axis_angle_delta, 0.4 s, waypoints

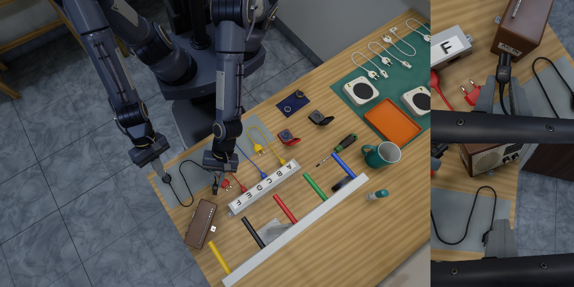R 458 -332 153, 56 -2 -83, 35 -90 27, 0. L 546 -178 81, 45 -39 -81, -45 -88 17, 18. Base. Camera 716 -227 938, -33 11 -94, 39 92 -3

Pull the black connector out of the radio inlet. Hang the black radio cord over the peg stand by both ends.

right position: -2.2 -0.6 -7.1; rotation: 0.62 0.47 -0.63 14.4; gripper: 4.4
left position: 0.0 0.0 0.0; gripper: 0.0
base: 0.0 0.0 0.0
